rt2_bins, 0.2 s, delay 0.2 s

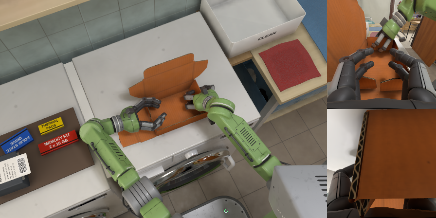R 578 -103 22, 63 -2 -77, 4 100 0, 22, tips 18 -18 128, 18 20 128, -18 13 129, -18 -17 128. L 549 68 83, -3 -98 -17, -100 3 -1, 35, tips 18 26 146, 18 -26 146, -18 -26 147, -18 26 147. Base. Camera 118 247 1274, 34 -15 -93, -40 -91 0

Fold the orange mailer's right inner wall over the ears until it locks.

0 127 128 128 128 127 128 252 128 129 128 128 127 127 128 127 127 128 129 127 128 128 128 128 128 128 182 128 128 128 128 128 128 128 128 128 128 128 128 128 128 128
